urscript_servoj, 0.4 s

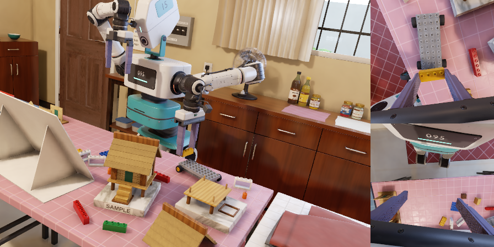R joints 146 9 -97 86 -35 97 -103, 304 15 1118, 0 0 -100, 0 100 0, 128. L joints 30 117 -31 123 110 -79 -72, 287 452 880, 0 0 -100, 100 2 0, 62. Torso joints 244. Base. Camera 1203 1174 1371, -74 -60 -31, -66 74 13
servoj([2.5475, 0.1587, -1.6914, 1.4961, -0.6129, 1.6929, -1.8035]) # right
rq_move(0) # right
servoj([0.5206, 2.0371, -0.5444, 2.1520, 1.9231, -1.3791, -1.2490]) # left
rq_move(131) # left
set_torso([0.244])
set_base([0.000, 0.000, 0.0000])

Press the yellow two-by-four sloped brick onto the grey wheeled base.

servoj([0.5345, 2.0282, -0.6246, 2.1203, 1.8874, -1.3408, -1.3669]) # left
rq_move(150) # left
